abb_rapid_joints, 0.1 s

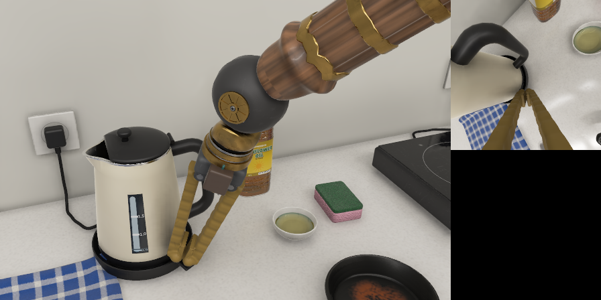R joints -41 19 111 0 30 -112, 651 543 58, 26 23 -94, -41 -85 -32, 0. Camera 85 679 582, 81 -30 -50, -34 -94 0
MoveAbsJ [-40.7,18.6,111.3,-0.1,29.7,-112.0], vmax, fine, tool0;
g_MoveTo 0.0;

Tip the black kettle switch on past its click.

MoveAbsJ [-40.8,18.9,111.6,-0.1,29.2,-112.0], vmax, fine, tool0;
g_MoveTo 0.1;
